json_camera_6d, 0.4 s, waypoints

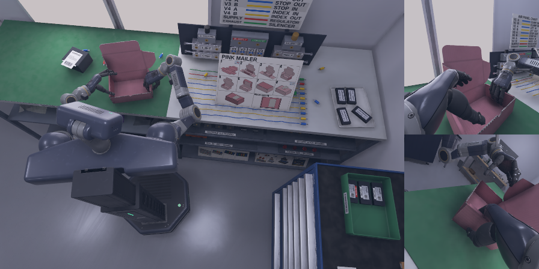R -293 -271 1491, -19 41 89, -95 17 -27, 2, tips 18 45 120, 22 62 124, 4 61 123, -12 61 121, -27 62 109. L -475 -272 1354, 73 2 69, -13 99 11, 93, tips 15 7 124, 21 -102 125, 4 -101 126, -13 -101 122, -28 -101 104. Base. Camera 2140, -1 -38 -92
{"right": {"position": [-0.293, -0.271, 1.491], "rotation": [0.263, 0.897, -0.355, -0.947, 0.169, -0.275], "gripper": 0.002, "thumb": [0.018, 0.045, 0.120], "index": [0.022, 0.062, 0.124], "middle": [0.004, 0.061, 0.123], "ring": [-0.012, 0.061, 0.121], "little": [-0.027, 0.062, 0.109]}, "left": {"position": [-0.475, -0.272, 1.354], "rotation": [0.674, 0.164, -0.720, -0.128, 0.986, 0.105], "gripper": 0.093, "thumb": [0.015, 0.007, 0.124], "index": [0.021, -0.102, 0.125], "middle": [0.004, -0.101, 0.126], "ring": [-0.013, -0.101, 0.122], "little": [-0.028, -0.101, 0.104]}, "base": [0.000, 0.000, 0.000]}

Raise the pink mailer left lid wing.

{"right": {"position": [-0.293, -0.264, 1.503], "rotation": [0.262, 0.892, -0.367, -0.950, 0.171, -0.263], "gripper": 0.000, "thumb": [0.020, 0.069, 0.107], "index": [0.020, 0.045, 0.118], "middle": [0.004, 0.054, 0.121], "ring": [-0.012, 0.057, 0.120], "little": [-0.027, 0.062, 0.109]}, "left": {"position": [-0.456, -0.276, 1.370], "rotation": [0.666, 0.471, -0.579, -0.529, 0.845, 0.079], "gripper": 0.096, "thumb": [0.015, 0.010, 0.124], "index": [0.021, -0.104, 0.125], "middle": [0.004, -0.104, 0.126], "ring": [-0.013, -0.104, 0.122], "little": [-0.028, -0.103, 0.103]}, "base": [0.000, 0.000, 0.000]}
